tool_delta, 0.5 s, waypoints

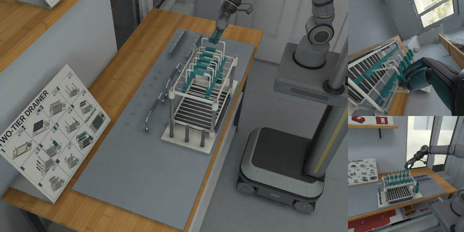R 155 827 1150, -33 94 6, -37 -7 -93, 7, tips 12 30 105, 19 49 105, 5 50 105. Base. Camera 1141, 0 74 67, 100 0 0

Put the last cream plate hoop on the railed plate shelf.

R505497517500500500493t501509497i500495498m501496498 B500500500
